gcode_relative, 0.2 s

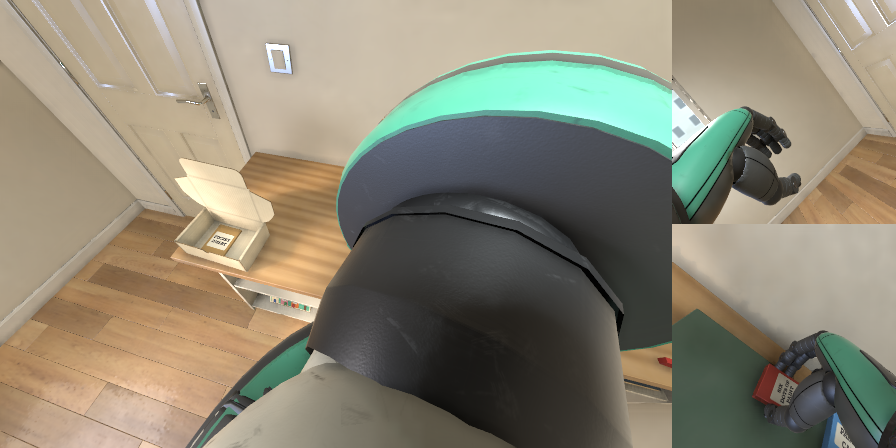R 215 -804 831, 0 -2 -100, 36 -93 2, 40, tips 15 15 124, 24 70 126, 6 70 125, -10 40 59, -21 40 53. L 518 257 1017, 64 -10 -77, -76 12 -64, 34, tips 15 -22 124, 21 -71 125, 4 -72 125, -12 -72 122, -27 -74 109. Base. Head -58 52. Camera 43 -62 1459, 32 -52 -79, -85 -53 1

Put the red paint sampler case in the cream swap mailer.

T1 G91 G1 X0.2 Y0.9 Z2.1 A0.0 B0.0 C0.0 S24.9
T1 M100 (little) -0.4 1.1 -2.1
T2 G91 G1 X0.0 Y0.0 Z0.0 A0.0 B0.0 C0.0 S34.4
